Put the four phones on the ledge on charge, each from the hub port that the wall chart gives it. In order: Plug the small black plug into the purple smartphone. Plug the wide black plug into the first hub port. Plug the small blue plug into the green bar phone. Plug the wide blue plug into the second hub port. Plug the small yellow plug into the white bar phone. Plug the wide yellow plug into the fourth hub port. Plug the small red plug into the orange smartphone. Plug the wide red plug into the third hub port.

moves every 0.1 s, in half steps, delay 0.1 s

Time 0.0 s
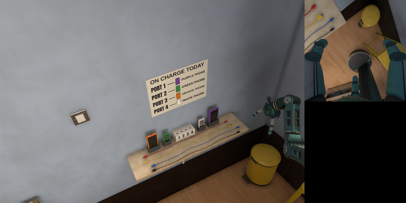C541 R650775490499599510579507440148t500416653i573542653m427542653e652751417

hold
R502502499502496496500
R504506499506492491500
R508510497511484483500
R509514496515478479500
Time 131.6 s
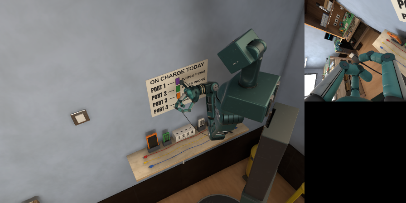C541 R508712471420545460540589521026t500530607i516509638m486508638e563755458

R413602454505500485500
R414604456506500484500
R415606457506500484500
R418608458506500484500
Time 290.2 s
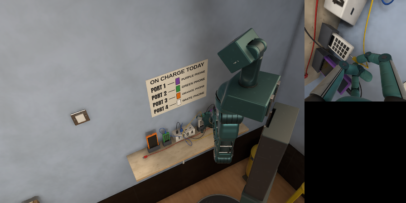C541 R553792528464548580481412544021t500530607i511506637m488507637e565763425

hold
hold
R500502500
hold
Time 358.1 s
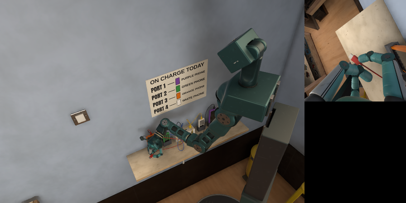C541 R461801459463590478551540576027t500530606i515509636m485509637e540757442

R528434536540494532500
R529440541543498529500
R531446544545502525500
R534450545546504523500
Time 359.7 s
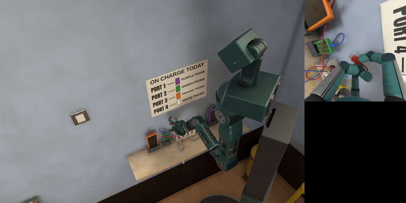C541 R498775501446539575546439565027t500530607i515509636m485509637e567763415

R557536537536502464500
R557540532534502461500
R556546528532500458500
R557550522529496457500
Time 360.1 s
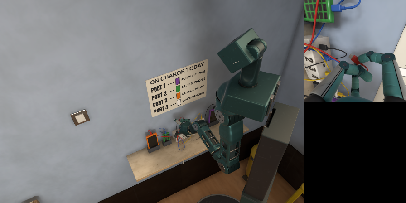C541 R512783511457528586524412541027t500530606i515509636m485509637e569762410

R554554513525494458500
R552562502520494458500
R541566493510496467500
R529566486497498478500
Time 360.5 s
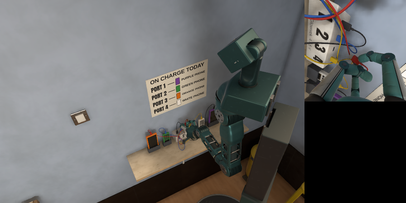C541 R523795513461526588494404526027t500530607i515509636m485509637e570762406

R509552496491500489500
R493534512491500497500
R488514522
R491500520499500498500
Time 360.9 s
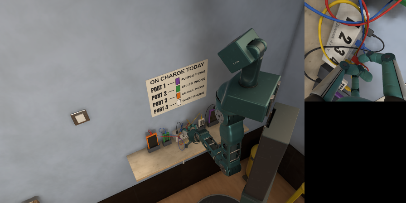C541 R524805513462532587487405530027t500530606i515509636m485509637e570762407

R496496512
hold
hold
hold
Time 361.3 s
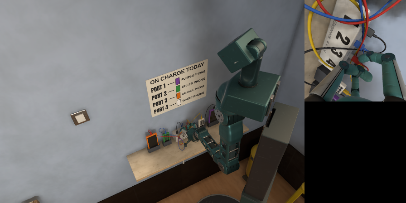C541 R524804515462533587487405530027t500530606i515509636m485509637e569762410

hold
hold
hold
hold
hold
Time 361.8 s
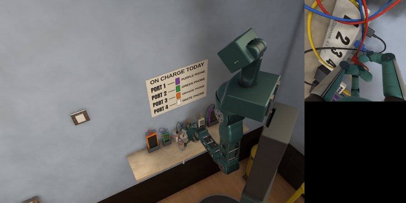C541 R524804515462533587487406530027t500530607i515509636m485509637e569762410

R498502501503502501500
R498504501506504501500
R498504501
R501502502
R501502502
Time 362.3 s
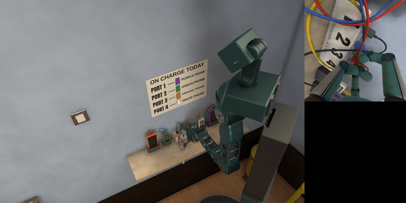C541 R523805516464530588488405528027t500530606i515509636m485509637e569762410

R500502500
hold
hold
hold
hold
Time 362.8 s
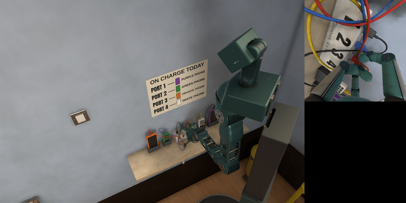C541 R524805516464530588488405528027t500530606i515509636m485509637e569762410

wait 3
R500502500
R499502503
R499502503
hold
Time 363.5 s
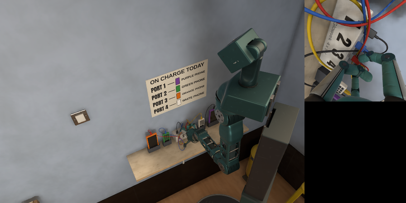C541 R523805516463530588488405528027t500530607i515509636m485509637e569762410

hold
R500502500
hold
R500502500
hold
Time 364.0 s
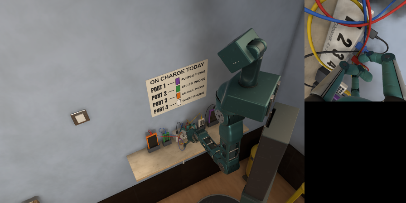C541 R523806516463530588488405528027t500530606i515509636m485509637e569762410

R500502500
R500504500
hold
R500504500
hold
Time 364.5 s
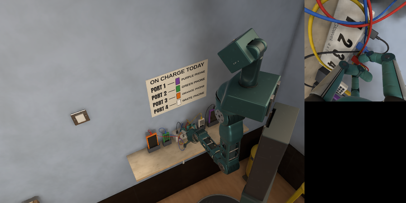C541 R524806516463530588488405528027t500530607i515509636m485509637e569762410

hold
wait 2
Rt500475527i495497497m506496496
R500504500t500475528i487492491m514492490
Rt500485516i479488482m521488481
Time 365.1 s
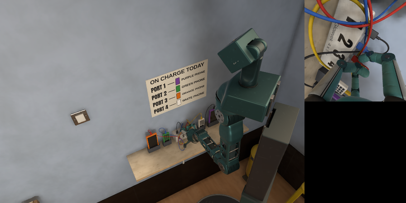C541 R524806516463530588488405528019t500518623i515509636m485509637e569762410

Rt500502497i477487480m523486479
Rt500504494
Rt500503496
hold
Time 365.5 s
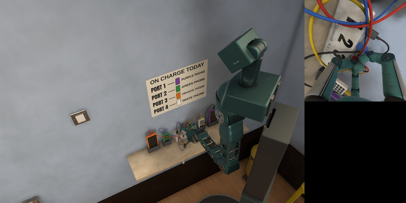C541 R524806516463530588488405528016t500514625i515509636m485509637e569762410

Rt500499502
hold
Rt500502500
Rt500515482
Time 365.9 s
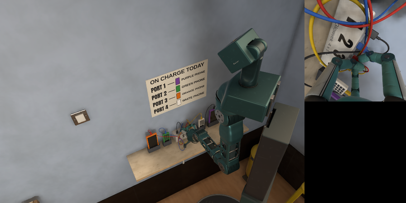C541 R524806516463530588488405528016t500514626i515509636m485509637e569762410

Rt500515481
hold
hold
hold
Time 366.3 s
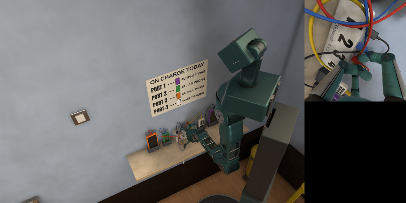C541 R524806516463530588488405528026t500529607i515509636m485509637e569762410

hold
hold
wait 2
R500506500
R500508500
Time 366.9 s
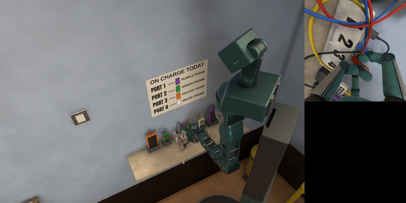C541 R523806516463530588488405528027t500530606i515509636m485509637e569762410

R500510500
R499512503
R499514503
R500516500
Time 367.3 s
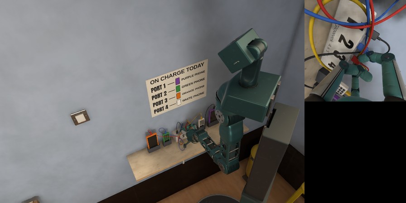C541 R523807516463529588488404527027t500530606i515509636m485509637e569762410

R500516500
R500518500
R500520500
R498522501
